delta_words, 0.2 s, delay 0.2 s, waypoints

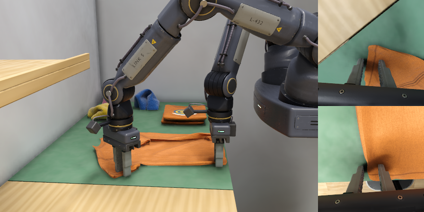R 164 397 902, 0 100 0, 8 0 100, 28. L -107 397 851, 1 100 0, -66 0 75, 28. Base. Camera 1192, 0 25 97, 100 2 0

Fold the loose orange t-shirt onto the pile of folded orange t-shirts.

R down 4 tipaway 0 L down 3 tipaway 0 B500499500
